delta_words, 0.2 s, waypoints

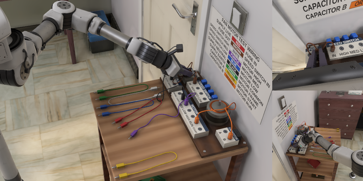R 206 922 1114, 76 61 23, 29 0 -96, 10. Base. Camera 1802, 0 68 74, 100 1 0

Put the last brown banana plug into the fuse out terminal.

R down 1 tipleft 1 open 15
